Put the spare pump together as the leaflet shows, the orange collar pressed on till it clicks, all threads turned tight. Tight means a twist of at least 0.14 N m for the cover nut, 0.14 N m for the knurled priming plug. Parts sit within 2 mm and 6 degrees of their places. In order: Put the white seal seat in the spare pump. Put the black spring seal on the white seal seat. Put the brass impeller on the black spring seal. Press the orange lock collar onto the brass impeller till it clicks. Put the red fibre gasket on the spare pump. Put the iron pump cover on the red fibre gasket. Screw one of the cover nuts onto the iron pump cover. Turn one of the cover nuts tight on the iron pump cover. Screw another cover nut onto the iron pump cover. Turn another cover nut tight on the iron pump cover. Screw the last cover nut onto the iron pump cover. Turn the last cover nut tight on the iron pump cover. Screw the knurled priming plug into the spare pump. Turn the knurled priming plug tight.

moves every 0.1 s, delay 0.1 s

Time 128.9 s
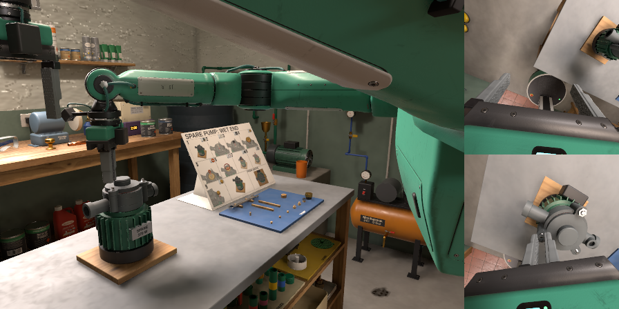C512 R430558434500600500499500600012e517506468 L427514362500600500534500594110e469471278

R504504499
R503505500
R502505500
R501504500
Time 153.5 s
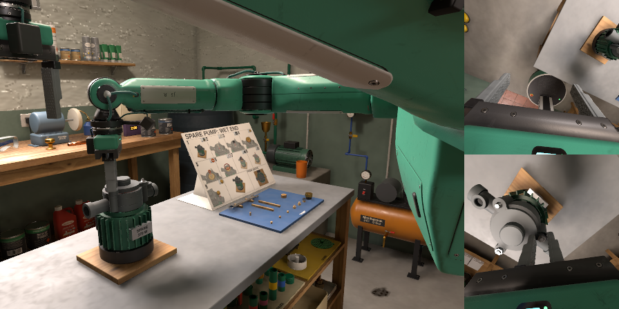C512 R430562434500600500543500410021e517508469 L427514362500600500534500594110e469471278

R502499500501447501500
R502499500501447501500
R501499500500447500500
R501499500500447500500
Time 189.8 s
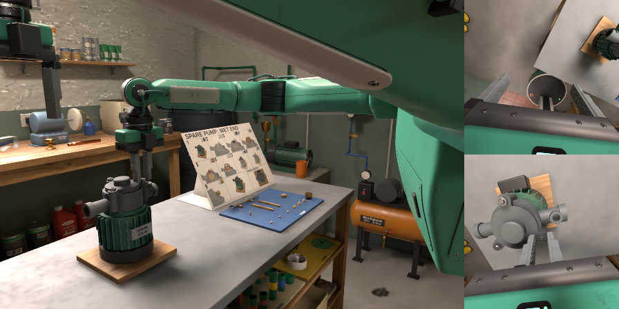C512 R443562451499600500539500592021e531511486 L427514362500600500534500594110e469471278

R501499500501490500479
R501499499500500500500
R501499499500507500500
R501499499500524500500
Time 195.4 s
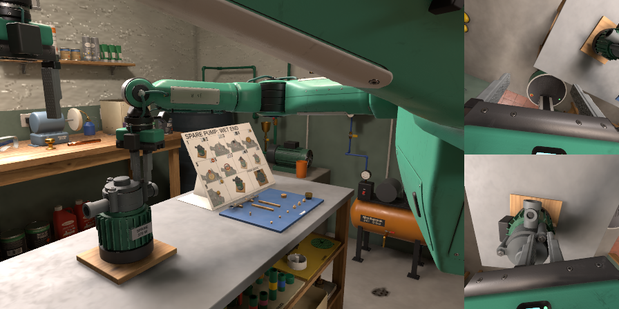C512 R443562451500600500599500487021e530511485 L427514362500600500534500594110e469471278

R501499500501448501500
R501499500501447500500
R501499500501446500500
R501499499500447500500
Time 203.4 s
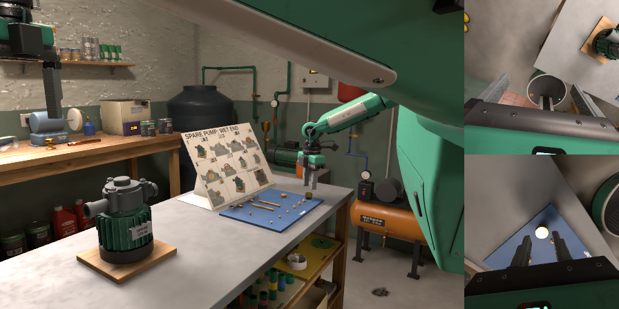C512 R574599550499600499539500408038e645500507 L428514362500600500534500594110e469471279

hold
R500499499
hold
R499499498
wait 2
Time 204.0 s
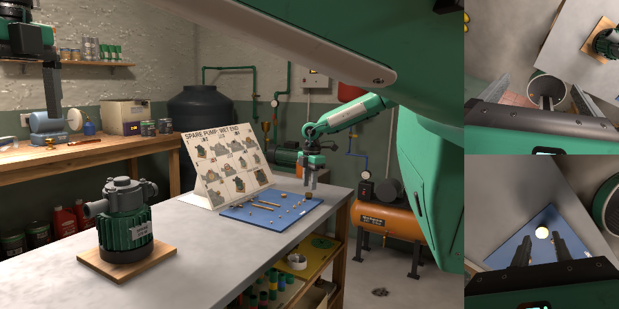C512 R574599549499600499539500408038e645500507 L428514362500600500534500594110e469471279

hold
R501504499501500499500
R501510499
R501513499
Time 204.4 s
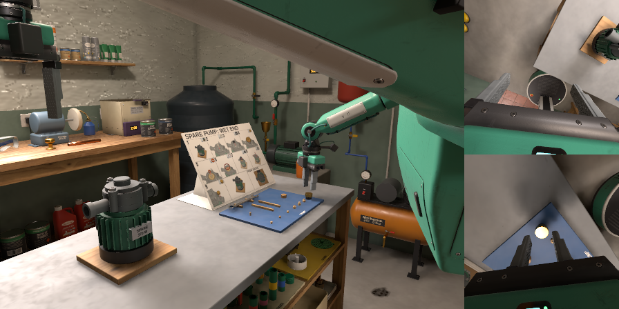C512 R574601549500600500539500408038e643501508 L428514362500600500534500594110e469471279

R501513499
R501509499
R500505499
hold
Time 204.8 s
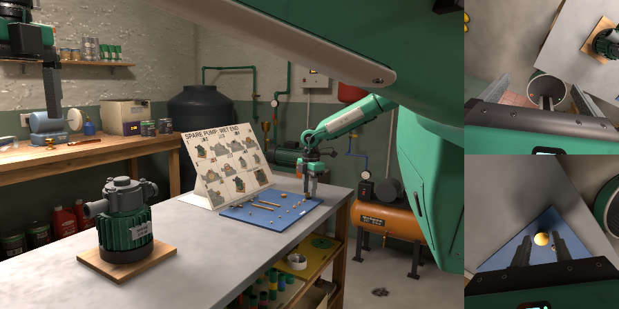C512 R574606550500600500539500408038e642502509 L428514362500600500534500594110e469471279

hold
R501498498500500500481
hold
R501499499
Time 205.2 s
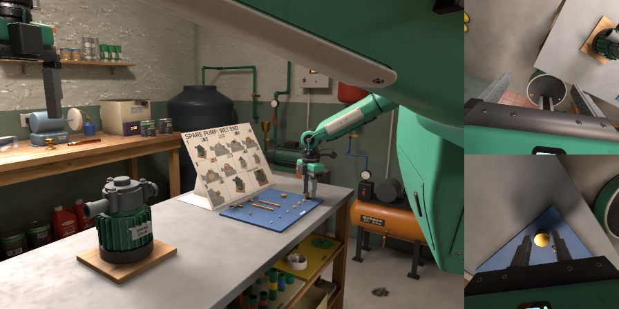C512 R574606549500600500539500408026e642502509 L428514362500600500534500594110e469471279

hold
hold
hold
R501499499500500500490
hold
hold
R502499499
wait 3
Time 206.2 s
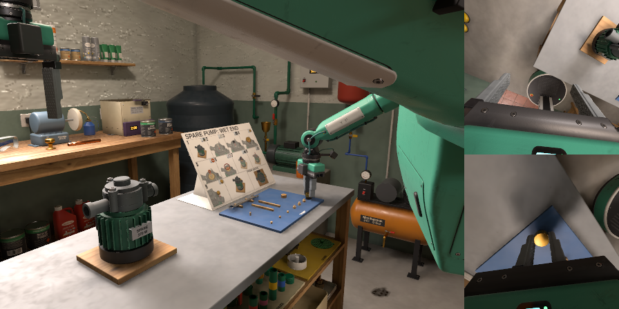C512 R574606549500600500539500408025e642502509 L428514362500600500534500594110e469471279

hold
R501490499
R500480498
R493469494501499500500
R485464488501498500500
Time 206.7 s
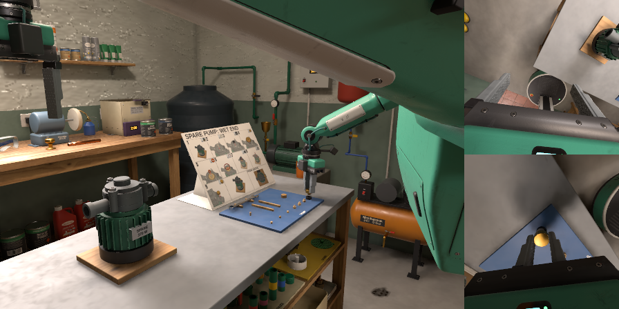C512 R573599548500600500540500408025e644500507 L428514362500600500534500594110e469471279

R473467480500494500500
R463475474500489500500
R458479471500483500500
R459480472500479500500
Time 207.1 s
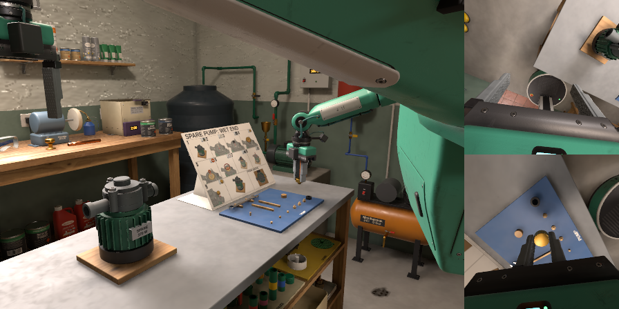C512 R558587539500600501554501416025e641502509 L427514362500600500534500594110e469471279

R459479470500477500500
R460479470500477500500
R459479471500477500500
R459479471500477500500
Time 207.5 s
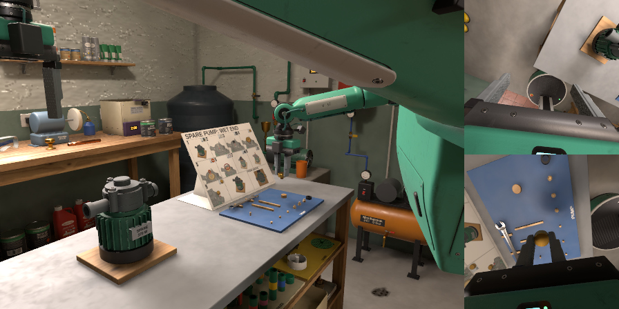C512 R539579527500600501580500440025e630507513 L428514362500600500534500594110e469471279

R460480471500477500500
R460480471500477500500e461509507
R459480471500477500500e458506506
R459479471500477500500e457506504
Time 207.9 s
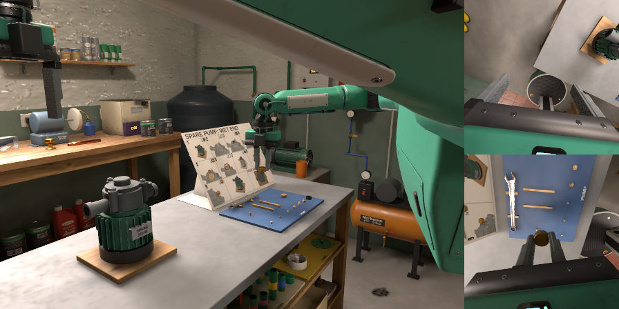C512 R521571515501600501596500471025e614511516 L428514362500600500534500594110e469471279

R460479471500477500500e456507502
R460480471500477501500
R459480470500477501500
R459479470500477500500
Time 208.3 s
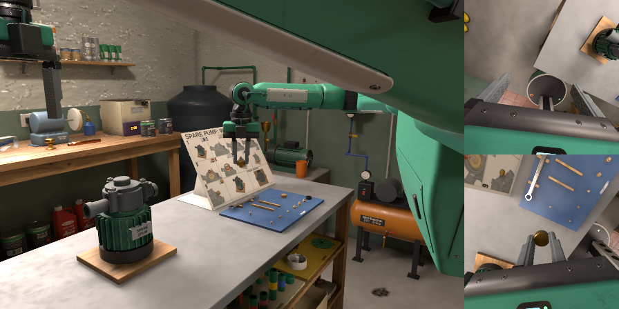C512 R503562503500600500600500506025e595513516 L428514362500600500534500594110e469471279

R460480471501477500500
R459481471501477500500
R459483471500477501500
R458485470500477501500
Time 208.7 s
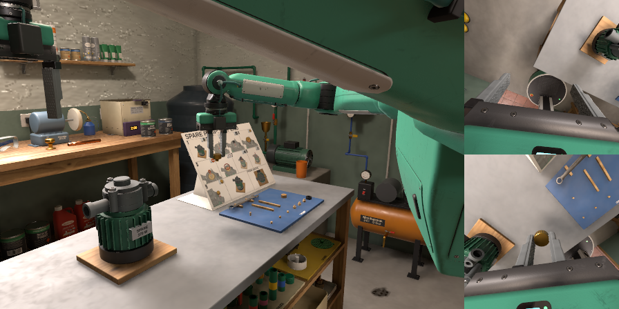C512 R484554491500600500591500540025e574513512 L427514362500600500534500594110e469471279

R458488470501477500500
R458491469501477500500
R457494469500477501500
R457497469500477501500
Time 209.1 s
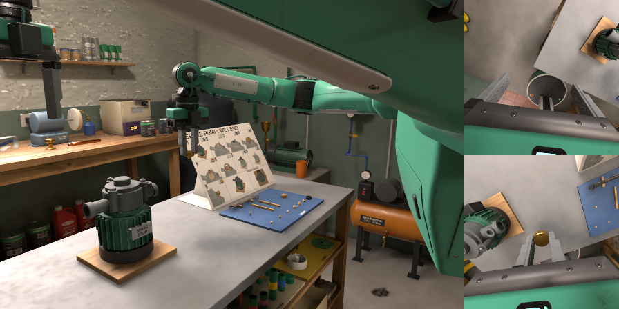C512 R465551478500600500572499570025e553511503 L427514362500600500534500594110e469471279

R458500470500478501500
R459502471501477501500
R466503476501477501500
R474505481500478501500
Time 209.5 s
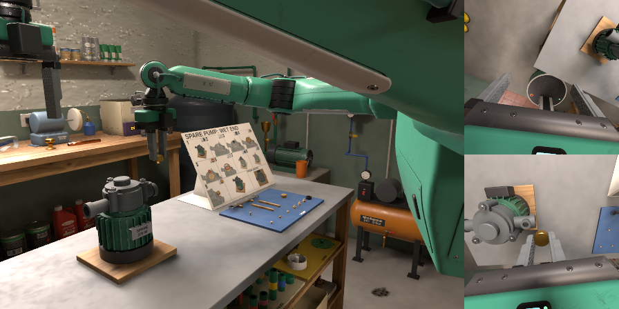C512 R445552465500600501539499592025e536510490 L427515362500600500534500594110e469471279

R484508488500478501500
R491510493500480500500
R495511497500485500500
R498510498500491501500
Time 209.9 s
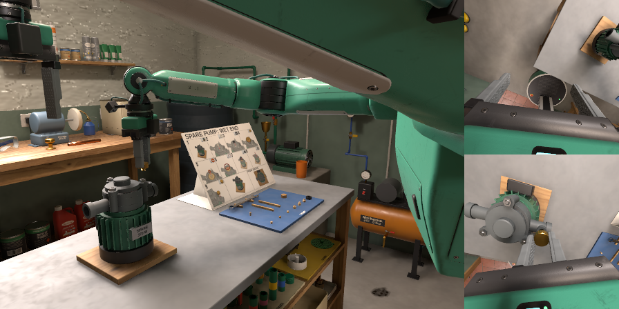C512 R441556462500600500515500599025e530511486 L427514362500600500534500594110e469471278

R500506498500496501500
hold
hold
hold
hold
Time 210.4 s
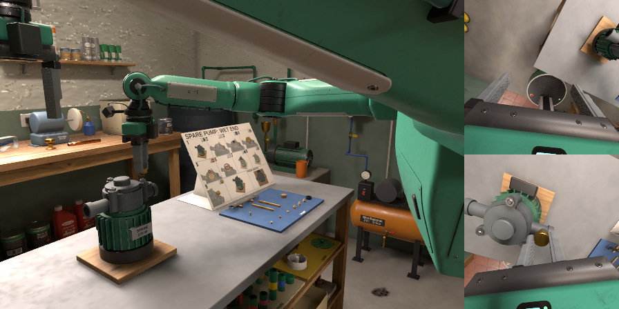C512 R440558462500600500512500599025e531512486 L427514362500600500534500594110e469471278

hold
R501498501
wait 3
R503499499
R505500499
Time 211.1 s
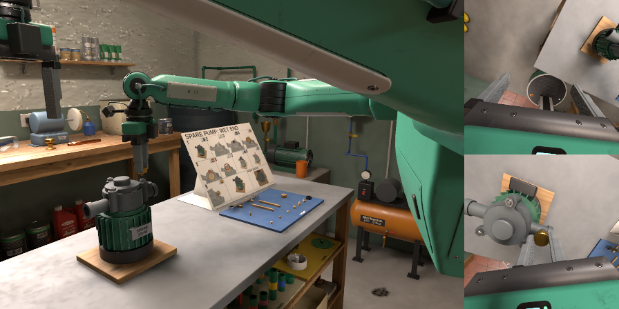C512 R441558462500600500512500599025e531512486 L427514362500600500534500594110e469471278

R506501499
R506501499
R506502499
R506503499
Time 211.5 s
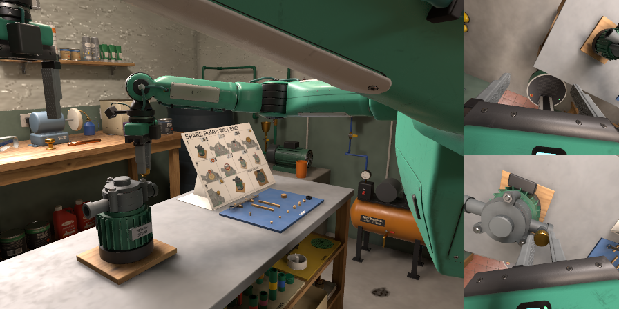C512 R443559462500600500512500599025e532513487 L427514362500600500534500594110e469471278

R505503499
R504503499
R502504499
R501505499
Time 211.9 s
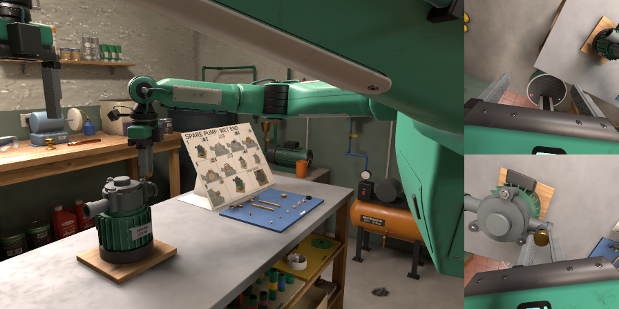C512 R444561462500600500512500599025e533514488 L427514362500600500534500594110e469471278

R501505499
R501504500
R501504500
R502503500
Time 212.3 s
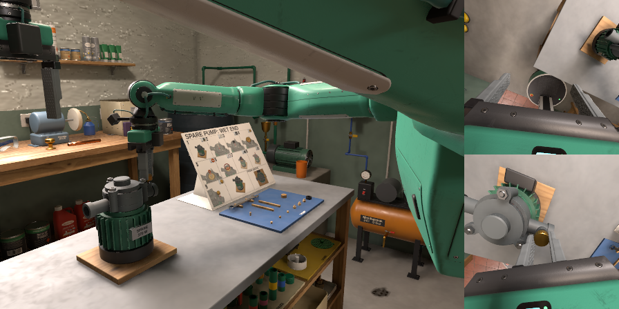C512 R444564462500600500512500599025e533515488 L427514362500600500534500594110e469471279

hold
R502500500
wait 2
R502500500500521500500
R502500500500543499500
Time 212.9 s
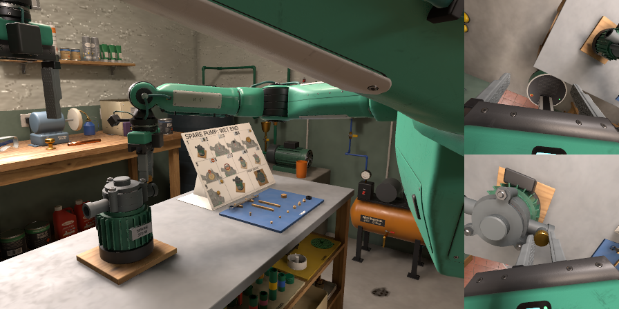C512 R444564462500600500516500599025e533515488 L427514362500600500534500594110e469471278

R502500500500551499500
R502500500500552500500
R502500500499553500500
R502500500499552500500
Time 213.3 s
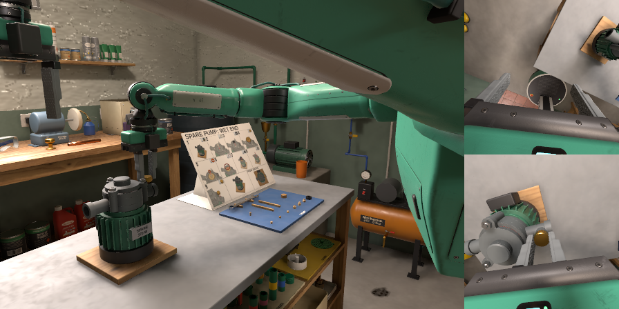C512 R444564462500600501580500560025e533517487 L427514362500600500534500594110e469471278

R502500500499552500500
R502500500499552500500
R502500500499553500500
R502500500499552500500
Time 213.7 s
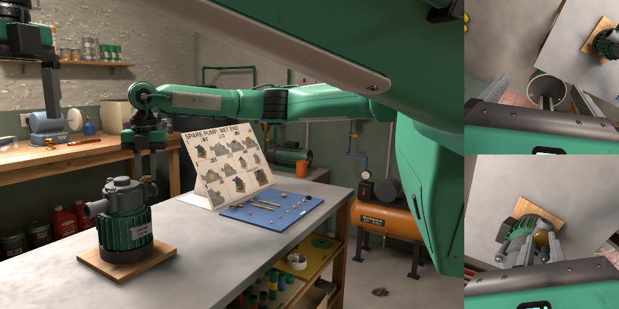C512 R444564462500600501599500485025e533518487 L427514362500600500534500594110e469471278

R502500500499551500500
R502500500500552500500
R502500500500553500500
R502500500499552500500
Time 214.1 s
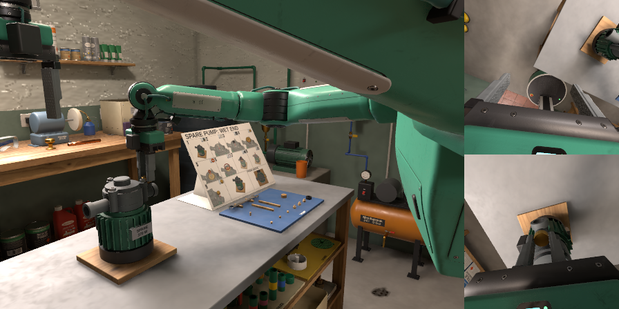C512 R444564462500600501560501420025e533519487 L427514362500600500534500594110e469471278

R502500500499552500500
R502500500499553500500
R502500500499552500500
R502500500499552500500e496509494
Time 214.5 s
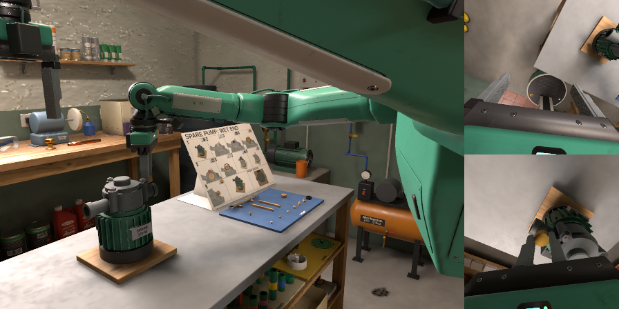C512 R444564462500600501485501401025e533521486 L427514362500600500534500594110e469471278

R502500500499552500500
R502500500499552500500
R502500500498552500500
R502500500498552500500
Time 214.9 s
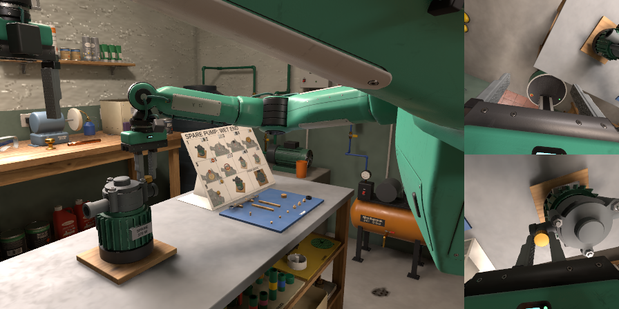C512 R444564462500600502419501441025e533524485 L427514362500600500534500594110e469471278

R502500500499552500500
R502500500499552500500
R502500500499552500500
R502500500499551500500
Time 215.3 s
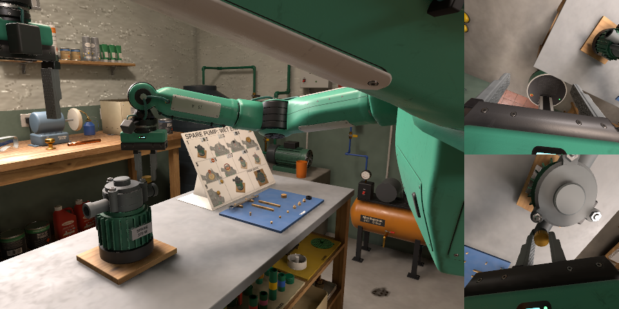C512 R444564462500600501401500515025e532527484 L427514362500600500534500594110e469471278

R502500500499552500500
R502500500500549500500
R502500500500531500500
hold
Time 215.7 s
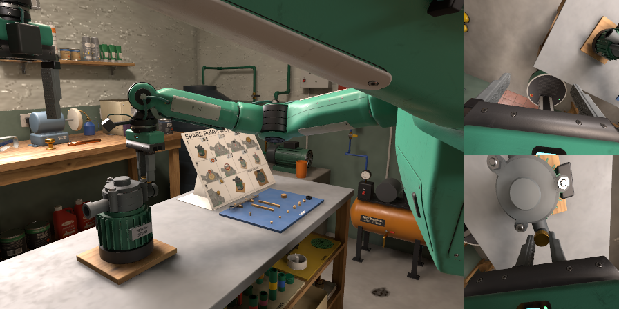C512 R444564462500600501436499577025e532529483 L427514362500600500534500594110e469471278

hold
hold
R501499500500500500500
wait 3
R502499500500498500510
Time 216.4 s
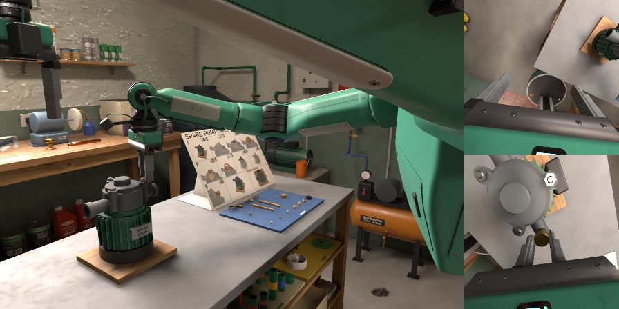C512 R444564462500600501440499580025e532529483 L427514362500600500534500594110e469471278

R502500500500493500508
R501500500500476500500
R501499500500459501500
R501498499500451501500
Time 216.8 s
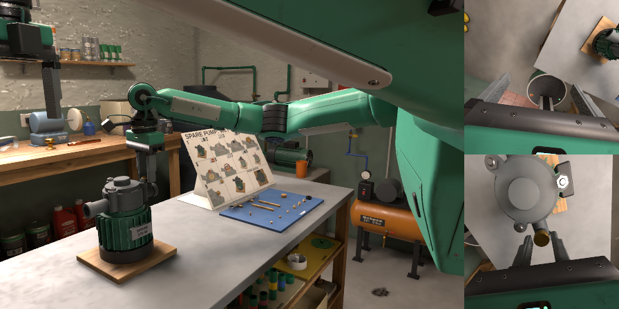C512 R444565462500600501416500554033e532528484 L427514362500600500534500594110e469471278

R502498500501448500500
R501498500501446500500
R501499499500446500500
R501499499500446500500
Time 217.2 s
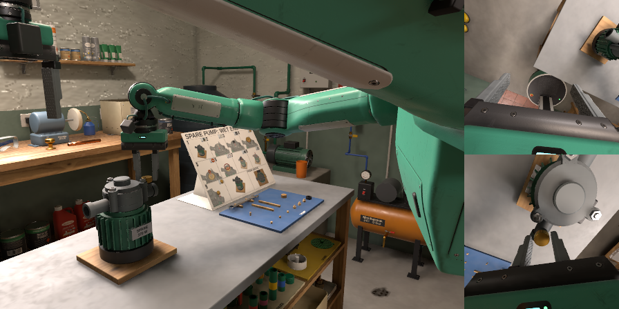C512 R444564462500600501403500477033e532525485 L427514362500600500534500594110e469471278

R501499500500446501500
R501498500500446501500
R502499499501446500500
R502499500501447500500
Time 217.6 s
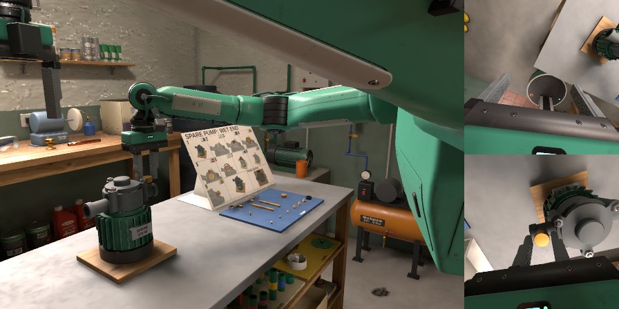C512 R444564462500600501450501413033e533522486 L427514362500600500534500594110e469471278

R501499500500446500500
R501498500500447500500
R501499500500447501500
R501499499500446501500
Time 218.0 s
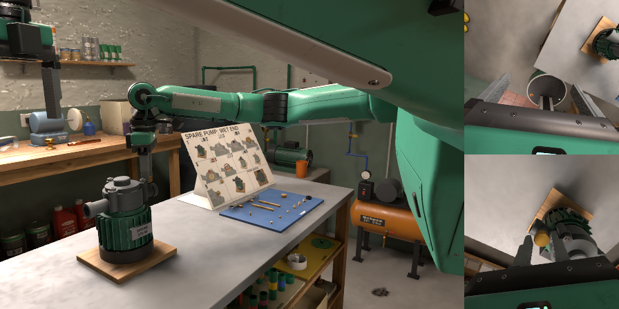C512 R444564462500600501528501404033e533520487 L427514362500600500534500594110e469471278

R501499499500446500500
R502499500501446500500
R501499500501447501500
R501499500500446500500
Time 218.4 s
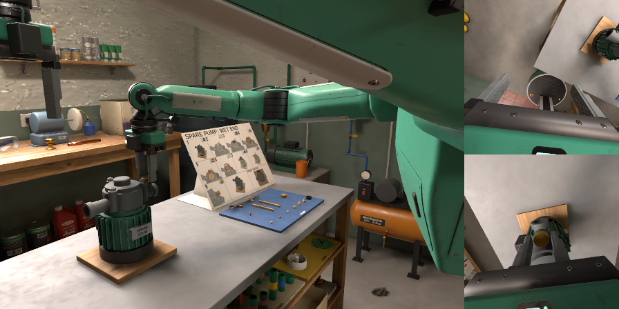C512 R444564462500600501594501465033e533518487 L427514362500600500534500594110e469471278

R502499499500446500500
R501498499500447500500
R501498500501446500500
R501499499501447500500
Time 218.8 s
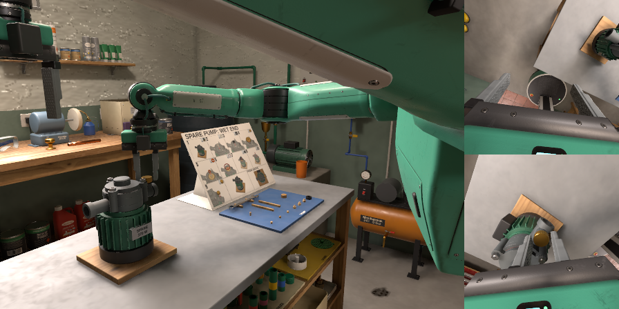C512 R444564462500600501590499543033e533516487 L427514362500600500534500594110e469471278

R501499499500446500500
R501499500500446500500
R502499500500446500500
R502499500500446500500
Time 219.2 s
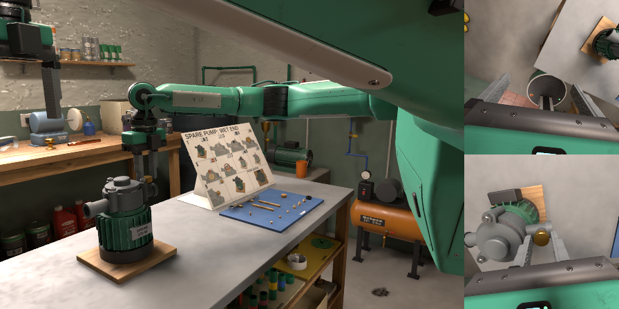C512 R444564462500600501539499592033e533514488 L427514362500600500534500594110e469471278

R501499500500450501500
R501499499500469501500
R501499499501490500486
R501499500501500500500
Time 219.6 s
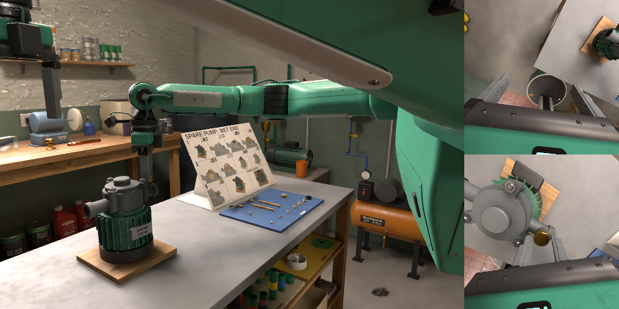C512 R444564462500600501492499600033e533514488 L427514362500600500534500594110e469471278

R501499500500507500500
R501499500500524500500
R501499500500541500500
R501499500499550500500
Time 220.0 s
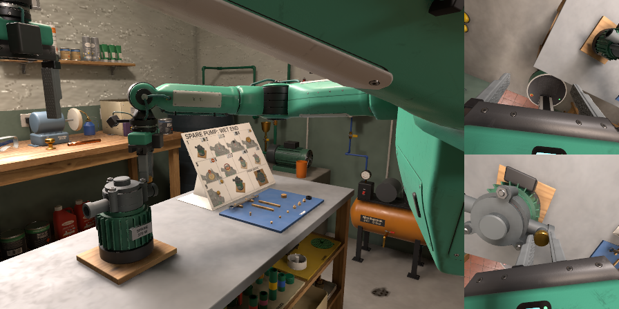C512 R444564462500600501526499597025e533514488 L427514362500600500534500594110e469471278

R501499500499554500490
R501499500499554500500
R501499500499554500500
R502499500499554500500e499509497
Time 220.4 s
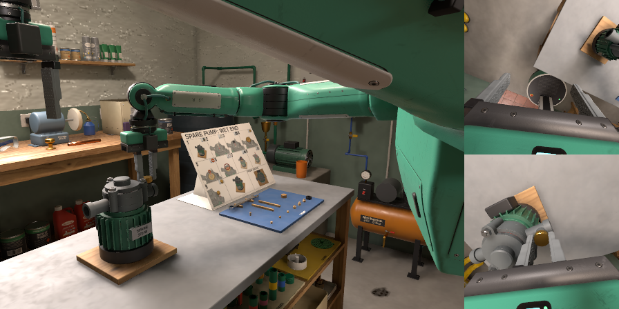C512 R444564462501600501588499547025e533515487 L427514362500600500534500594110e469471278

R502499500500554501500
R502499500500554501500
R502499500499553501500
R502499500499555501500
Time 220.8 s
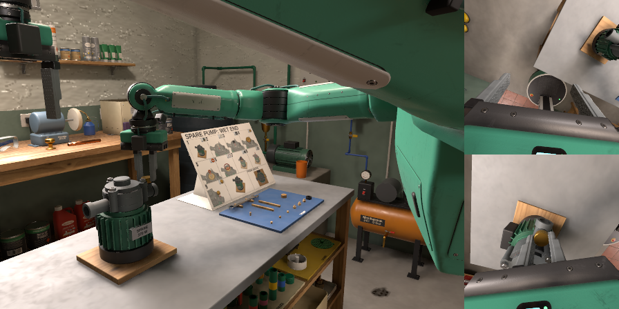C512 R444564462500600501595500468025e533518487 L427515362500600500534500594110e469471278

R502499500500555500500
R502499500500554500500
R502499500500554500500
R502499500500555500500
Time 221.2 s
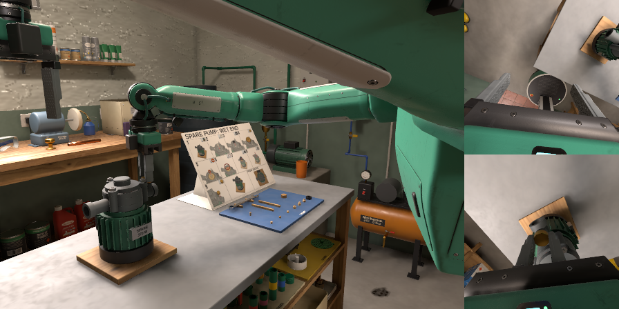C512 R443565462500600501540501408025e533520487 L427514362500600500534500594110e469471278

R502499500499553500500
R502499500499554500500
R502499500499555500500
R502499500499555500500
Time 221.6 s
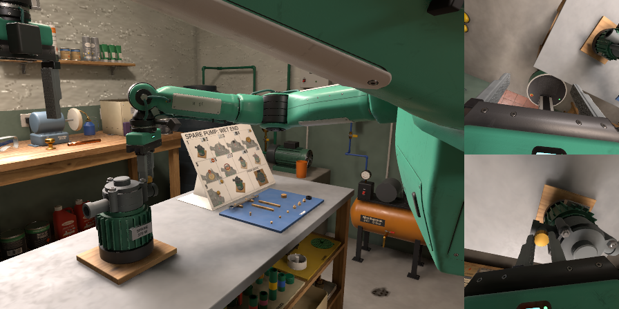C512 R444565462500600501461501408025e533522486 L427514362500600500534500594110e469471278

R502499500499554500500
R502499500499555500500
R502499500499555500500
R502499500499555500500
